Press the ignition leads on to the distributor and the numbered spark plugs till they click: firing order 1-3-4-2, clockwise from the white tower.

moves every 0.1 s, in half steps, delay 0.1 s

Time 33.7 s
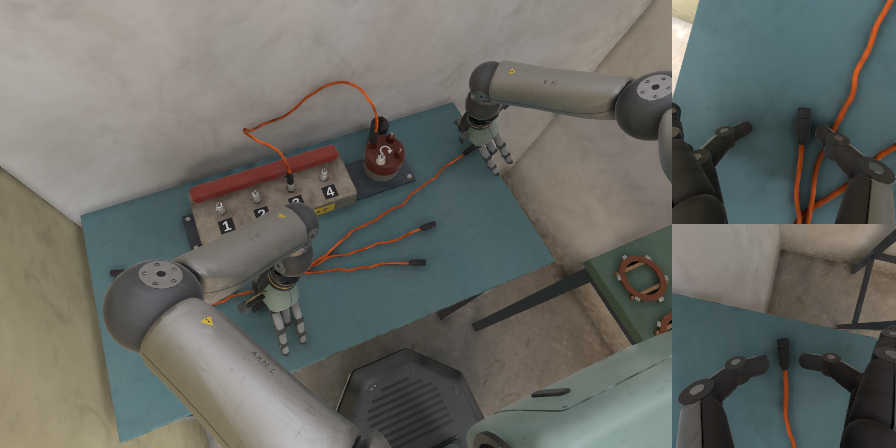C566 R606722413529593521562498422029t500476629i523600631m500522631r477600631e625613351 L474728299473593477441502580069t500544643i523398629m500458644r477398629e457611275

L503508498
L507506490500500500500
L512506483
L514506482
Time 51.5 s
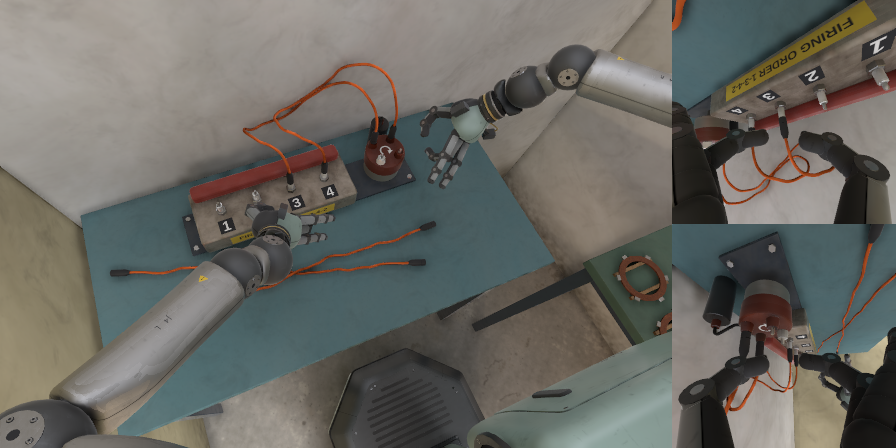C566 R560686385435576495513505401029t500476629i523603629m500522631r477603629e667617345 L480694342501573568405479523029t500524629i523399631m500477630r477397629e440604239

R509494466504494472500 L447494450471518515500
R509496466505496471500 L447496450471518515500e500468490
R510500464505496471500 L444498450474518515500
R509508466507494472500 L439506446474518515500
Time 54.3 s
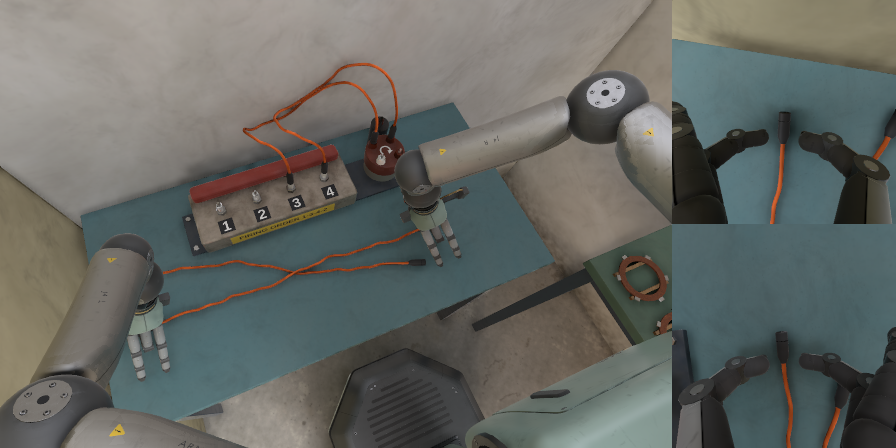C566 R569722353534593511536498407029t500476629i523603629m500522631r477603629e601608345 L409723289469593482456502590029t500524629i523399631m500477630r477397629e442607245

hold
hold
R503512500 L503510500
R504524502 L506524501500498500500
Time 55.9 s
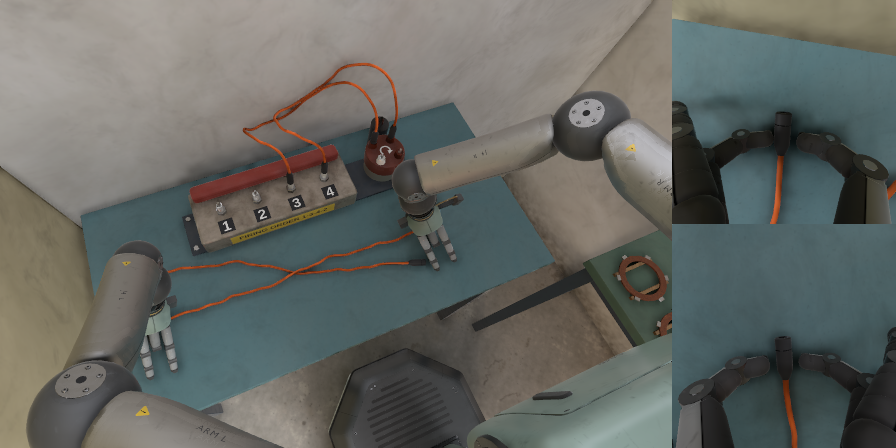C566 R570732354534593511537498407028t500477628i523603629m500522630r477605627e599615344 L409734289470593482455503589019t500521627i523402633m500484628r477394626e444615249

L505506496502498503500t500487495i500506505m500517491r500506505
Rr500498502 L503506498t500488496i500505504
Rt500503501m500496501 Lt500488496i500504503m500515493
Rm500496501 Lt500488495i500503502m500517491
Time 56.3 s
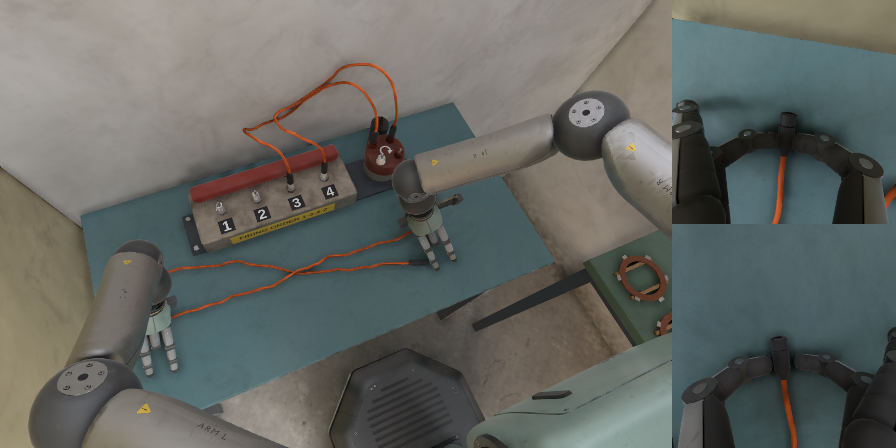C566 R570732354534594511537498407021t500479628i523603629m500518630r477605627e599615344 L409734289470593481455504589010t500516626i523408638m500488626r477395626e444615250

R502500499500500500500t500503501m500495501 L502498499500500500500t500488495m500518491r500507506
Rt500503501m500495500 Lm500518490
Rt500504500m500495499
Rt500499500m500499499 Lt500488494i500501501m500519489r500506505
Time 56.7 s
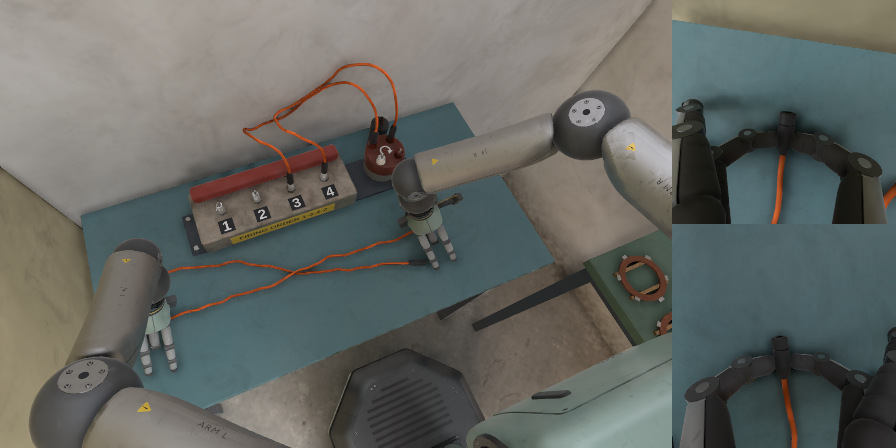C566 R570732354534594510537497407014t500482629i523603629m500513631r477604628e599615344 L409733289471593480455505589009t500515627i523411640m500488628r477397628e444615250

Rt500500499i500498502m500497498r500497503
Rt500504497i500496503m500491494r500495504
Rt500510494i500494505m500483489r500493506
R503500500t500514492i500494505m500479486
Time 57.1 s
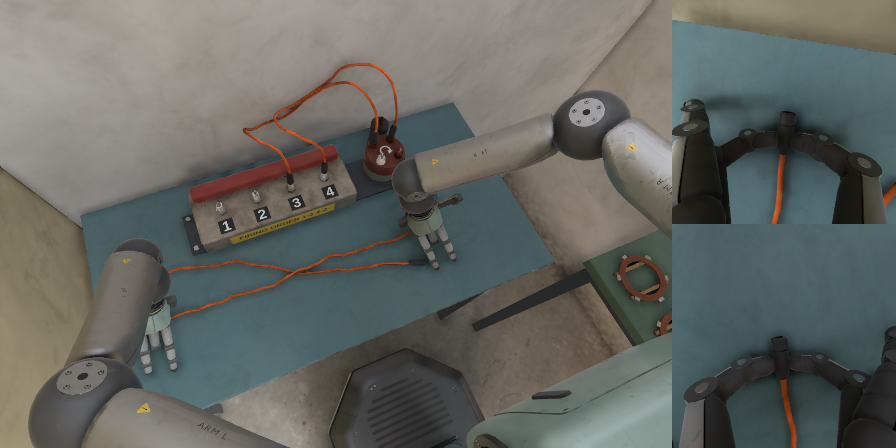C566 R570732354534594510537497407011t500482628i523600631m500511629r477604628e599615344 L409733289470593480455505589009t500515627i523413641m500488628r477397628e444615250

Ri500494505m500481488r500494505
Rt500514493i500494505m500480488
Ri500493504r500494505
Ri500493504
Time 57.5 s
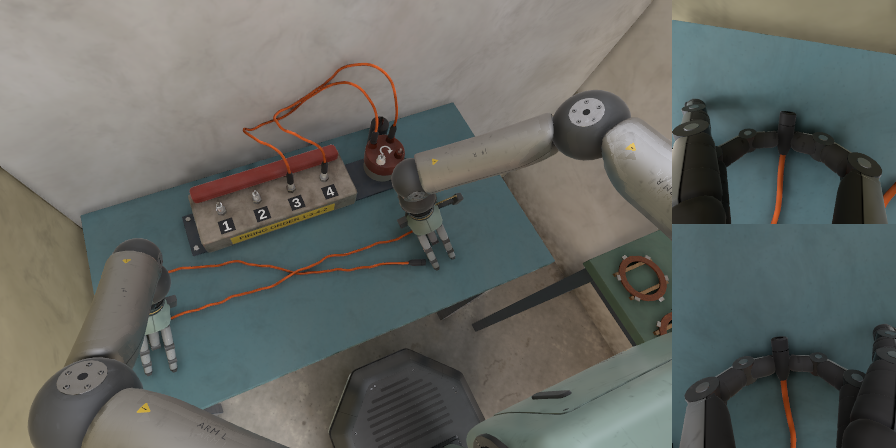C566 R570732354534594510537497407009t500484628i523593637m500511629r477603628e599615344 L409733289470593480455504589009t500515627i523413641m500488628r477397628e444615250

R503494500i500493504 L502494499503498500500
R503474500502502506500t500513492i500493504m500479486 L503474500506498498500
R501450502503506513500i500493504m500479487r500494505 L506446505511496494500i500498499m500519487r500506505
R501422504503510520500t500509495i500493504m500484492r500494505 L513414510516490488500t500490495i500499499m500516489r500506505
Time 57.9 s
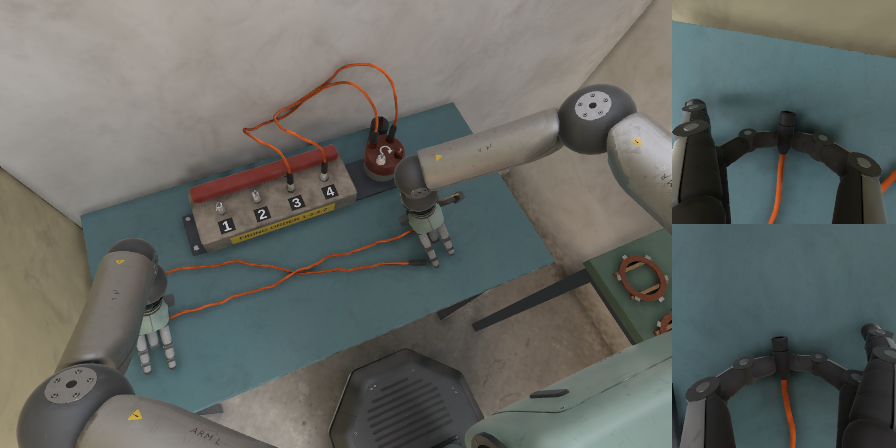C566 R570728354531594510536498407009t500484628i523585642m500511630r477599632e601613345 L409730290472594482454503589009t500515627i523413641m500488629r477401632e443614248

R502406509501512524500t500506497i500493503m500490495r500494505 L519398518521486484500t500494497m500511493r500506505
R498400514502516526500r500493505 L522394526522484483500t500495498m500510495r500507505
R495404519502518529500r500493504 L522398531521484481500t500493497i500503501m500512493r500507504
R491404522502518529500t500506497r500493504e577444509 L521400537523484480500t500491495i500504502m500514491r500507504
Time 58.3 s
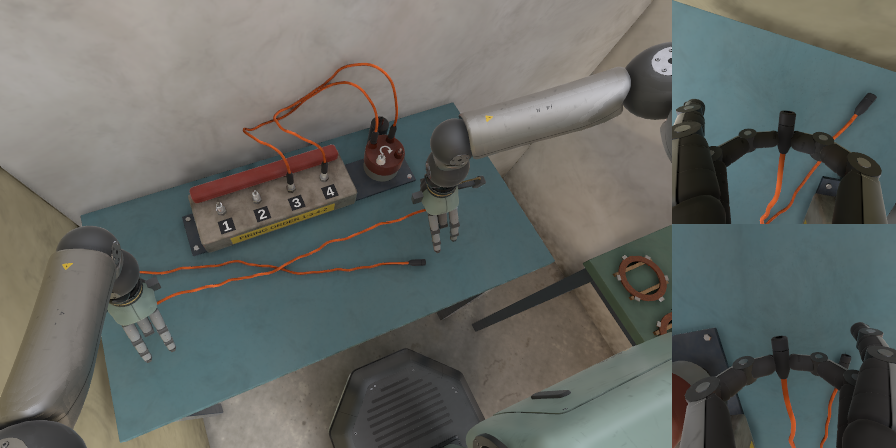C566 R568708357514598510526506404010t500483628i523577645m500511630r477592638e617600351 L413708295485599495445496583010t500515628i523412641m500488629r477408638e439604235

R491404522502518529500i500501500r500493504e578448503 L522400539524482482500t500490494i500504502m500516489r500507504
R493404520502518529500r500493504e577458499 L522400536522482483500t500488493i500505502m500518487r500506504
R493404520503518530500m500490495r500493504e576464494 L522400536521482481500t500491495i500505502m500515490r500506503
R493404520503518530500r500494503e574470491 L525400539523482480500t500494497i500505503m500510494r500507503
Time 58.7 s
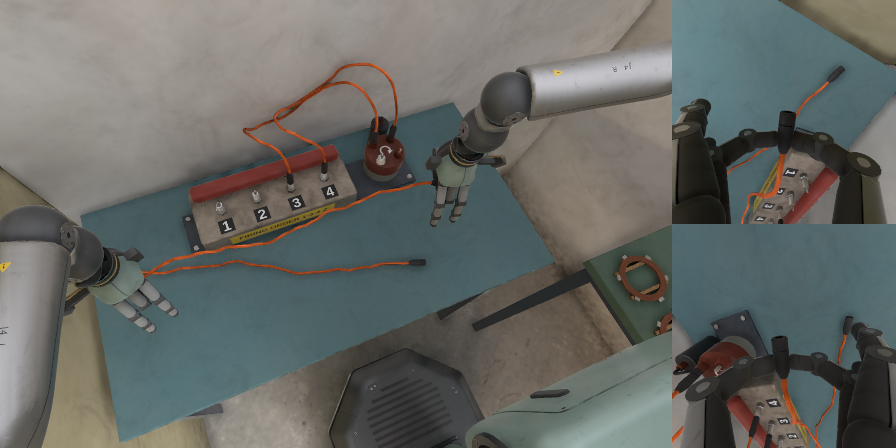C566 R566687362494599512510512401010t500483628i523578645m500511630r477583643e636589352 L418687304498599511433491574009t500515628i523418643m500488629r477416642e438598227

R491408524502518529500e567476489 L526404543524484482500t500496498i500505502m500508495r500507503
R486418531502516532500e556484487 L528418557524486482500i500503501r500504502
R482428542503514533500 L533430570525488481500i500501500
R477444553504510532500 L536446583525490481500
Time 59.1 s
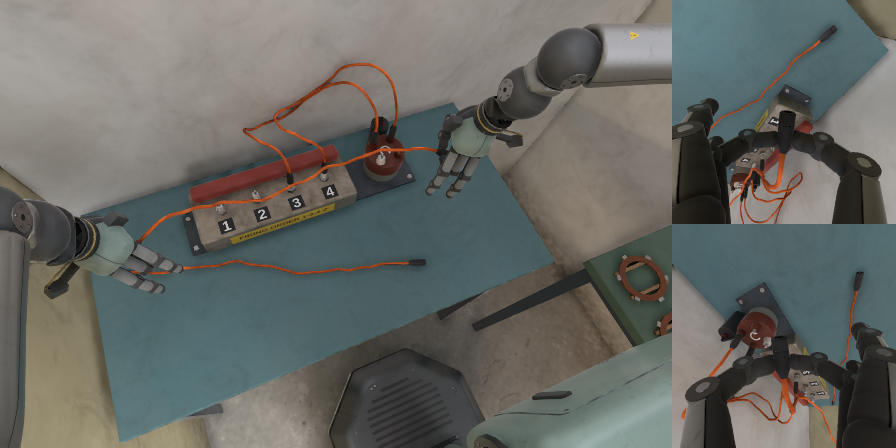C566 R562668368472595516494515401010t500483628i523578645m500511631r477579645e651583349 L423668315510595529423489563010t500516628i523424646m500488629r477423645e438594224

R473454561504510532500 L537458588524492482500r500499500
R470458563504510535500 L538464592525492483500
R470462563504508535500 L538464592525492483500t500493497m500511494
R470462563506508534500t500507496m500488494r500499500 L539462591525494483500t500492496m500513492e504500535
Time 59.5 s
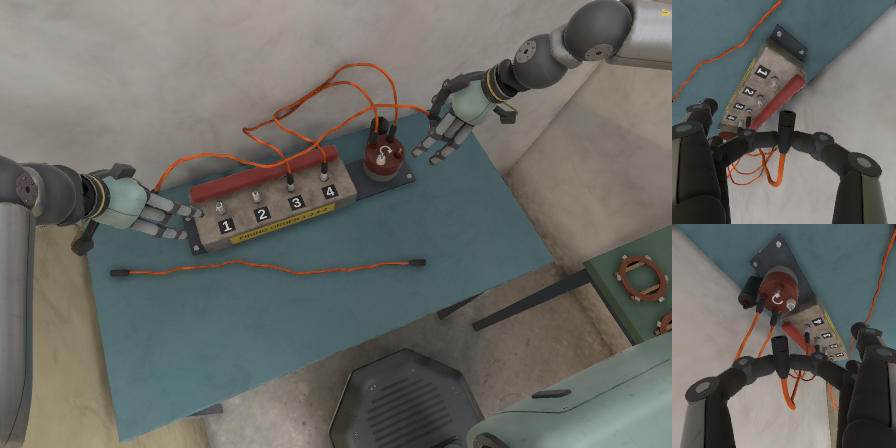C566 R555658382452585521483515403010t500483628i523578645m500511631r477579645e660585347 L431659336520586546418489556010t500516628i523423645m500488629r477422645e439594229

R472468559506508534500t500509495m500486492e516524498 L541466590525494483500t500490494m500515490
R475482549504508535500t500510494m500484490e520528497 L547478588527494482500t500489494m500517489
R479502539505506536500t500512493m500482488 L555500581528494481500t500488493m500519487
R485528524504504535500t500513492m500480487 L565532566530496480500
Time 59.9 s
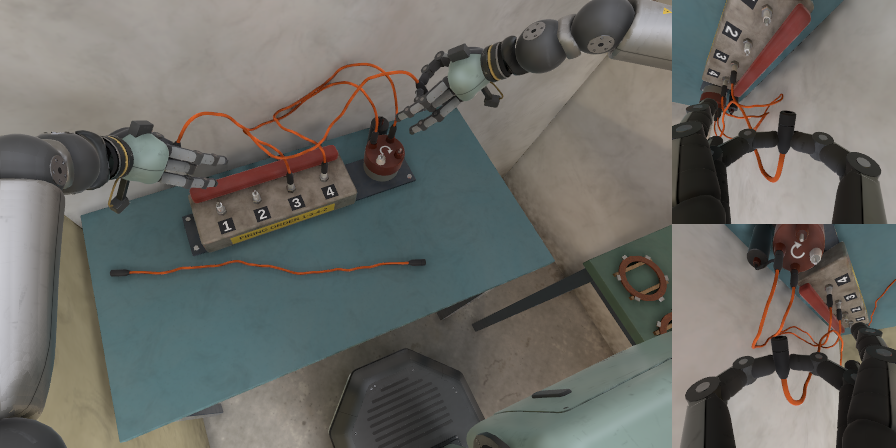C566 R548652394433569527474512404010t500484628i523578645m500511630r477578645e665591347 L441653356528573562414491550009t500515628i523423645m500488628r477422645e439595236

R491546512504504535500t500514492m500479486 L570554549530496477500t500486493m500521486
R494556502504504535500 L572570535530498477500
R498562491502504536500 L568580523529498478500
R504570482502506536500t500513492 L560590507529494478500
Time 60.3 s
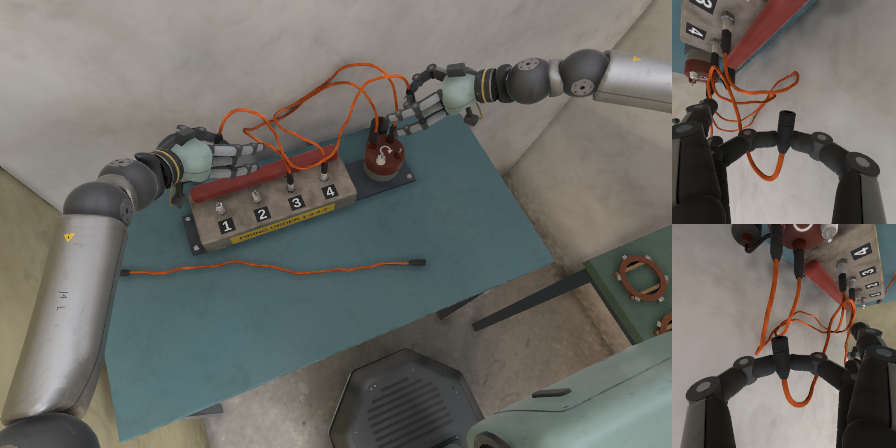C566 R545662397419550531469507405009t500484628i523578645m500511630r477578645e670605345 L456665367538553576412495547009t500514628i523423645m500487629r477422645e440607236

R509580473503508533500 L551598488526492478500
R512584466503508530500e503576480 L536602475524492482500
R513584467502508526500 L524600472519492485500
R509566478501506517500 L513576480513494490500
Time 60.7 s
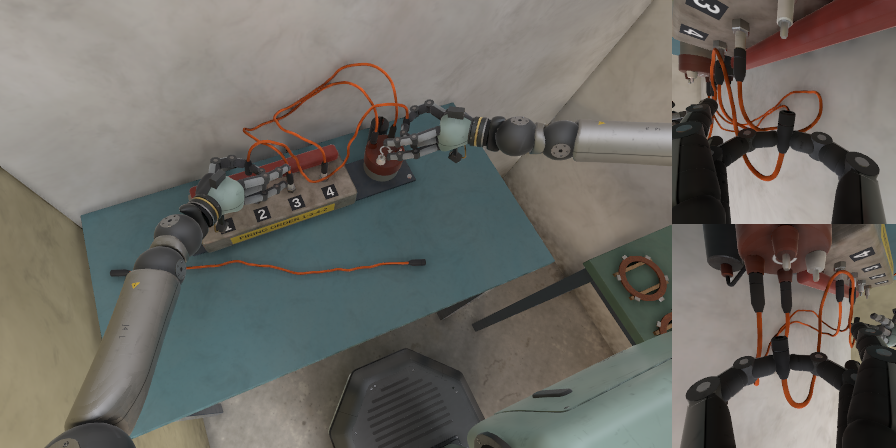C566 R547680391412530536463501407009t500484628i523578645m500511630r477578645e674622340 L466686365540532586409502541009t500514628i523423645m500487629r477422645e442624234

R504542489500504510500t500511494i500499500m500482489r500499501 L507546490506498495500t500489494m500519488r500501500
R502516496t500508496i500498501m500487493r500498501 L505520496t500493496i500502501m500514491r500503501
Rt500505497m500490495 Lt500495498m500511494r500502501
Rr500499500 Li500501500
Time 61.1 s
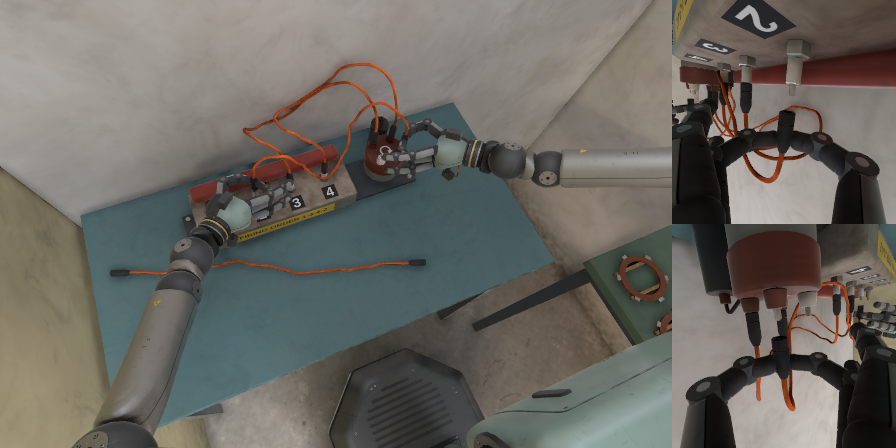C566 R547688390411524538460498408010t500484628i523577646m500511631r477577646e672630338 L467695364539527588408503540009t500514628i523423646m500487629r477424646e445632234

Ri500501500r500501500 Li500499500r500499500
Lt500494497
Rt500507496i500501499 Lr500499499
R502502499501500504500t500509495m500486492 L500500497505500496500t500491495i500499499m500514491r500499499
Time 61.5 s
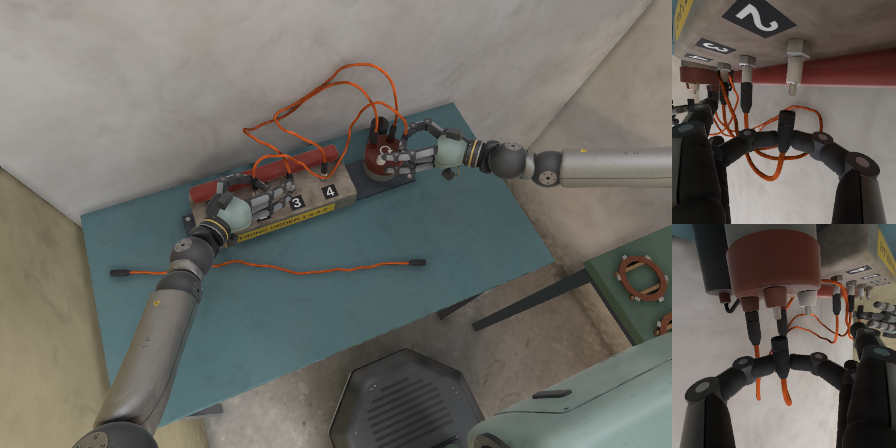C566 R547688390411524538460498408010t500483628i523577646m500511631r477577645e672630338 L467695363539528588408503540010t500515629i523423646m500488629r477423646e445632234

R500508497504500509500 L496504495512500493500m500515491
R500510497504500509500t500510495m500485492 L495510494512500493500
R500508497502500506500 L499508496508500497500
R503508498 L500506497
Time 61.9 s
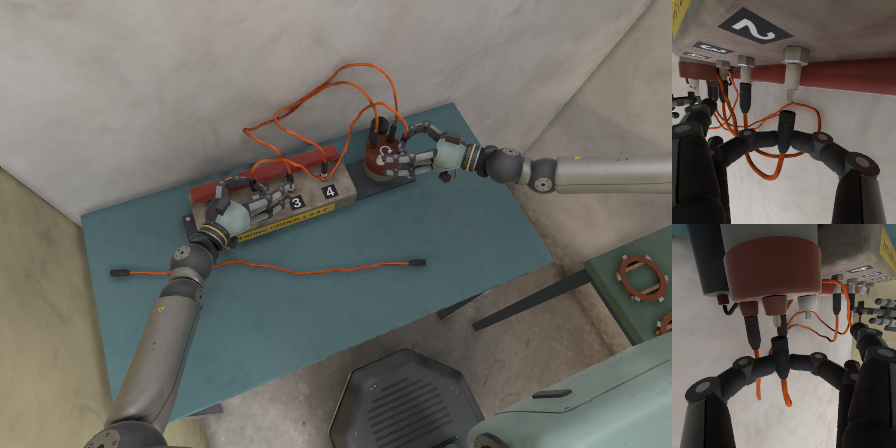C566 R547689390410519539460498408010t500484628i523577645m500511631r477577646e671633337 L466696363540520589408504540009t500515629i523422645m500488629r477422645e447636234

R503508498 L500508497
R502510499 L502510499
R500510497 L502510499
R502510499 L502508499
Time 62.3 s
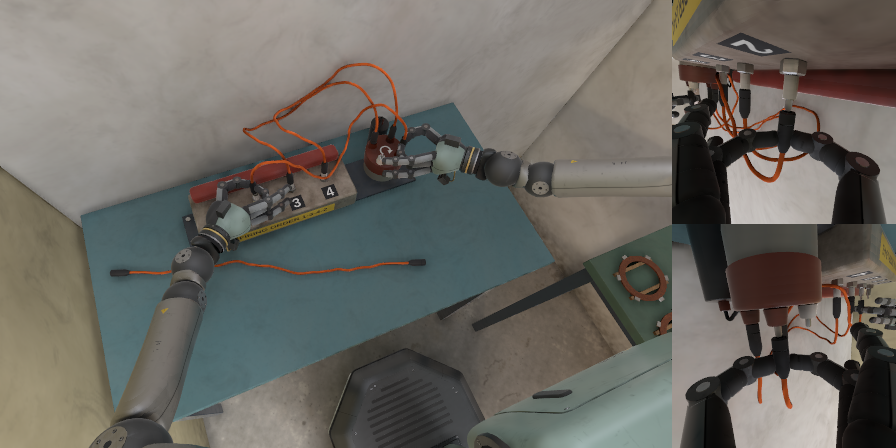C566 R547692389409518538461498408010t500484628i523577645m500511631r477577646e670635337 L466699363540519590409504540009t500515629i523422645m500488629r477422645e448638235

R502510499 L500508497
R503512498t500510495m500483490 L500510497t500489494m500518489
R503514498t500512493m500480487 L502514499t500487492m500521486
R502516499t500514491m500477484 L502516499t500485491m500523484
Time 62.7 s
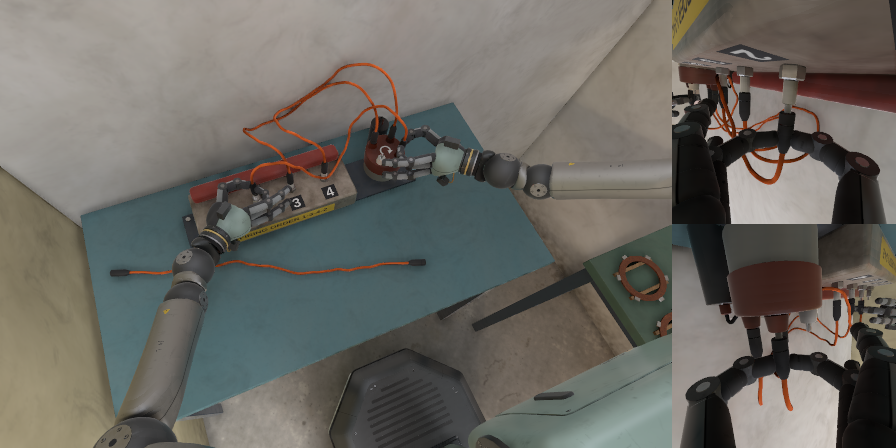C566 R547693389409517539460498408010t500484628i523577645m500511631r477577646e669636337 L466700363540519590408504540009t500515629i523422645m500488629r477422645e449639235

R502518499t500516490m500475482 L500520497t500483489m500526481
R502522496t500518489m500472479 L500524497t500482488m500528478
R502526496t500519488m500470476 L500524497t500481487m500529476
R503528498 L501528494
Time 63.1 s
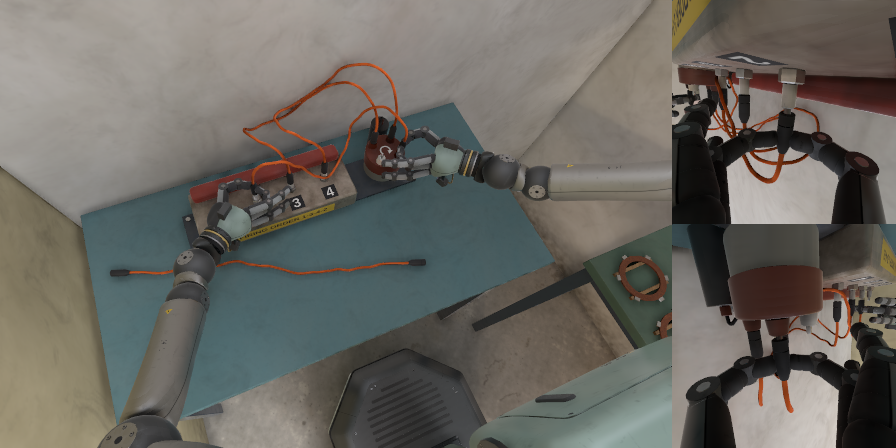C566 R547694390409517539460498408009t500485627i523577645m500511630r477577646e668637336 L466700363540518590408503540009t500514628i523422645m500487629r477422645e449640236

R503530498 L501532494m500528479
R502530496 L501536494
R504534495 L500538493
R504536495 L501540492
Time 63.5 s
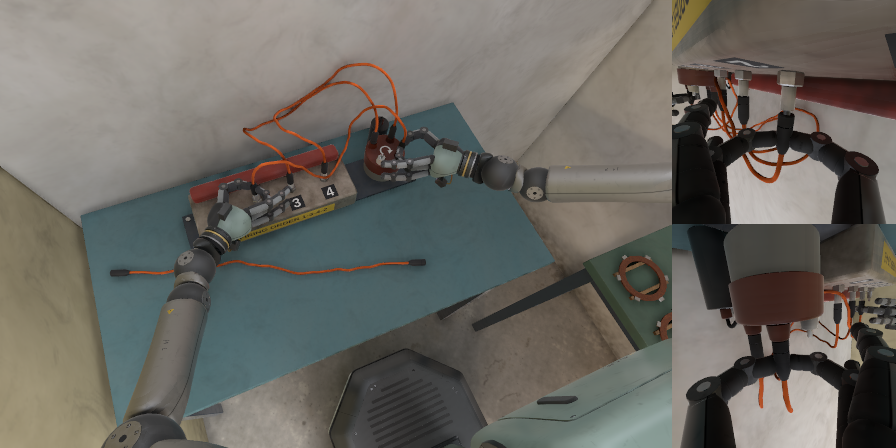C566 R547695390409516539460498408008t500485627i523577645m500511630r477577646e667638336 L466701363540517590408503540009t500513628i523422645m500487629r477422645e450641237

R506538495 L502534496
L502536493
hold
hold
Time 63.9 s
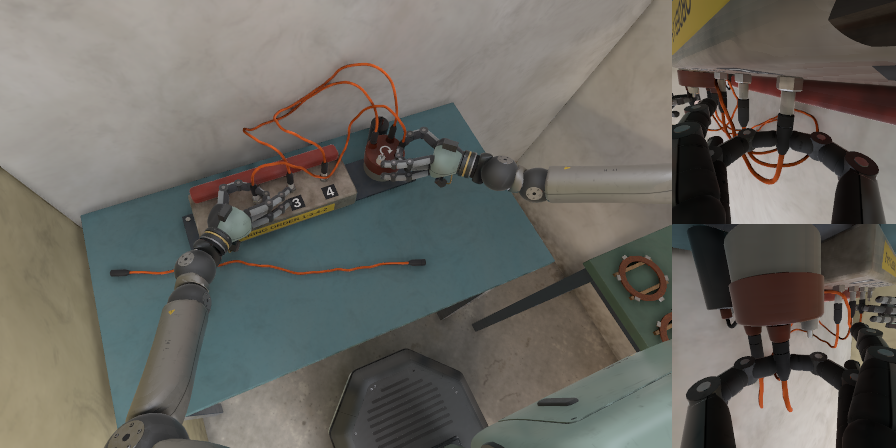C566 R547695390409516539460499408008t500485627i523577645m500511630r477577646e667639336 L466702363540517590408503540009t500513628i523422645m500487629r477422645e450641238

R504526495 L502524496
R503514498 L502512496
R502506499 L500502497
R502496499 L502494499
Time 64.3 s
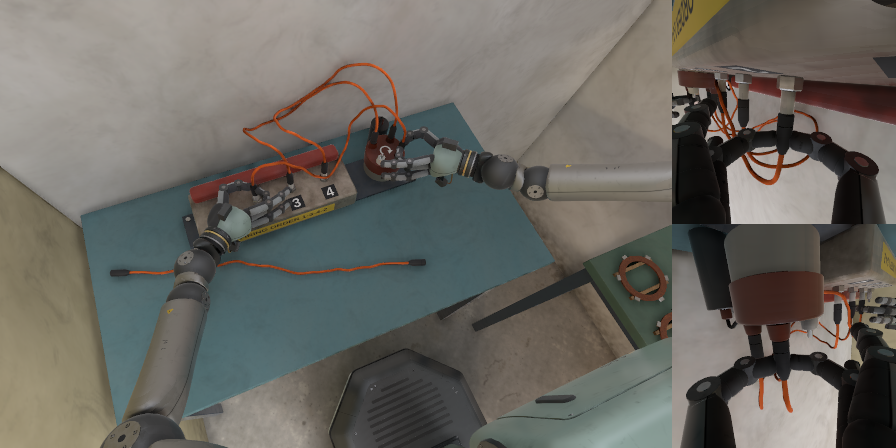C566 R547695390409518539461498408008t500485627i523577645m500511630r477577646e668638336 L466702363540519590408504540009t500513628i523422645m500487629r477422645e450641237

R502494499 L502490499
R502492499 L502490499
R502496499 L502494499
R502500499 L502496499
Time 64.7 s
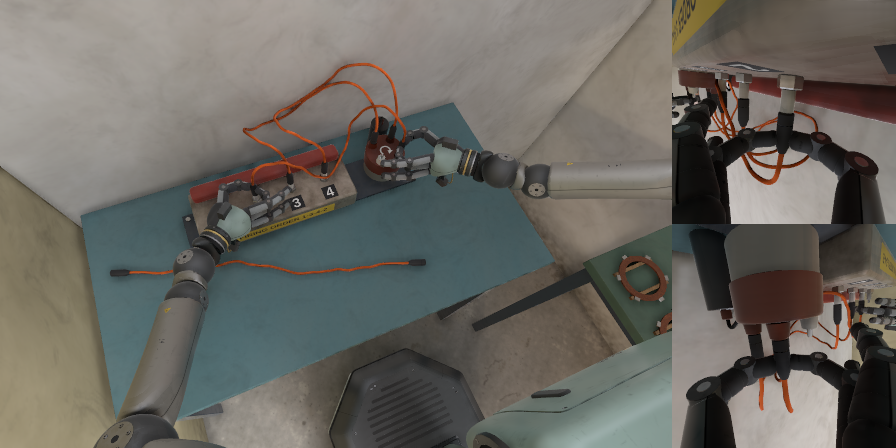C566 R547695390410519538460498408008t500485627i523577645m500511630r477577646e669637336 L466702363540520589408504540009t500513628i523422645m500487629r477422645e449639236

hold
Rt500517490m500471478
Rt500514492i500497501m500476483r500498501
Rt500510495i500495502m500480488r500497501
Rt500511495i500498501m500480487r500498500
Rt500511494i500501500 L502498499
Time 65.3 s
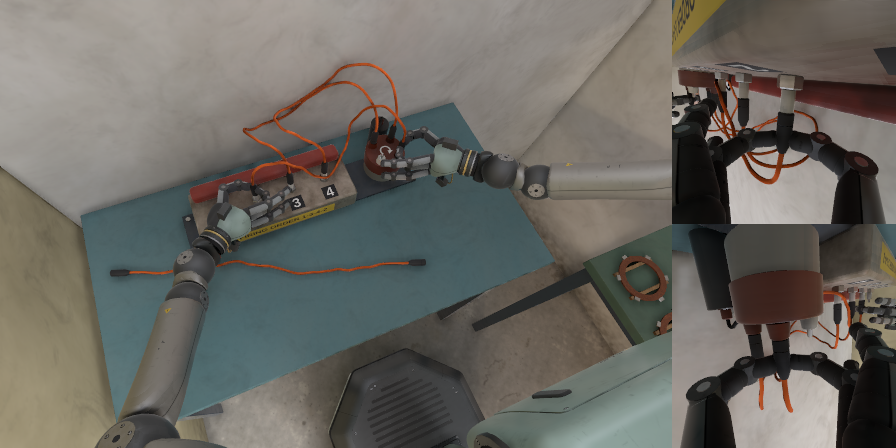C566 R547695390410518539460498408009t500485627i523575646m500511631r477576646e669637336 L466702363540519590408504540009t500513628i523422645m500487629r477422645e449640236

Rm500479486r500502499
Ri500502499
Rt500510495m500482489 Lt500484489m500526482
Rt500504498m500492496r500499500 Lt500493496m500512494
Rt500499500i500499500m500499500 Lt500501500m500501500
Rm500499500 L502498499m500500501
Rt500499500m500500499 Lt500501500m500499500
Rt500499500 Lt500501500
